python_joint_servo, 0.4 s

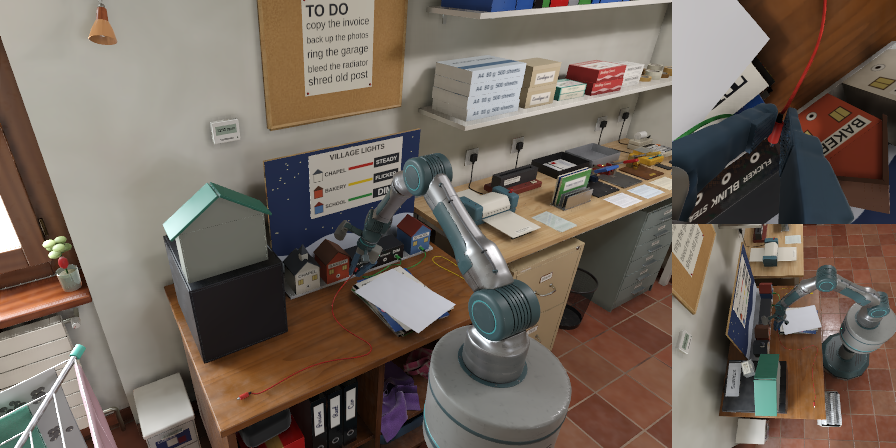R joints -8 52 92 34 26 15, 674 153 72, 20 28 -94, 57 75 34, 10. Torso joints 191. Base. Camera -660 641 1106, 82 -26 -50, -31 -95 -1
arm.servo_j([-0.140, 0.904, 1.605, 0.600, 0.451, 0.270])
arm.gripper.move(0.010)
torso.move(0.191)
base.move(0.000, 0.000, 0.000)

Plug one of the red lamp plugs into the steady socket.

arm.servo_j([0.036, 0.950, 1.499, 0.572, 0.605, -0.008])
arm.gripper.move(0.007)
